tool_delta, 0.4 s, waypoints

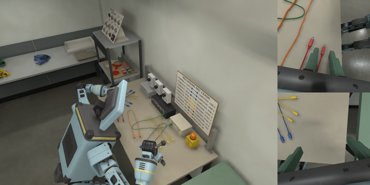R 73 1115 692, 26 94 23, 66 0 -75, 110. L -256 1243 1234, 21 77 -61, -95 0 -33, 26. Base. Camera 1310, -3 63 78, 100 4 0

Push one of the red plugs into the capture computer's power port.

R500500500 L478503551492500508500 B500500500
